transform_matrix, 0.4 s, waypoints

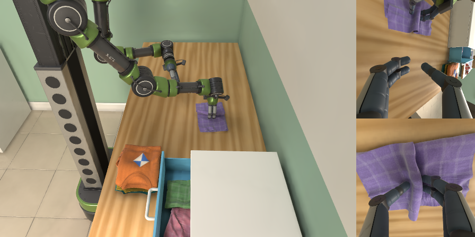R 599 9 797, 0 -2 -100, 0 -100 2, 23, tips 0 -20 145, 12 20 146, -12 20 146. L 413 103 906, 29 -62 -73, -7 -78 63, 22, tips 0 20 146, 12 -19 147, -12 -19 146. Base. Camera 470 -1089 1765, -3 74 -67, 100 3 -1
right matrix: 1.000 -0.001 0.005 0.599 0.000 -1.000 -0.024 0.009 0.005 0.024 -1.000 0.797; gripper: 0.023; thumb: 0.000 -0.020 0.145; index: 0.012 0.020 0.146; middle: -0.012 0.020 0.146
left matrix: 0.954 -0.071 0.293 0.413 0.131 -0.776 -0.617 0.103 0.271 0.627 -0.731 0.906; gripper: 0.022; thumb: 0.000 0.020 0.146; index: 0.012 -0.019 0.147; middle: -0.012 -0.019 0.146
base: 0.000 0.000 0.000

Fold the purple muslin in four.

right matrix: 1.000 -0.001 0.004 0.598 0.000 -0.999 -0.033 0.009 0.004 0.033 -0.999 0.794; gripper: 0.000; thumb: 0.000 0.000 0.137; index: 0.012 0.004 0.141; middle: -0.012 0.004 0.141
left matrix: 0.954 -0.071 0.292 0.414 0.131 -0.776 -0.617 0.103 0.271 0.627 -0.731 0.906; gripper: 0.023; thumb: 0.000 0.021 0.146; middle: -0.012 -0.020 0.146
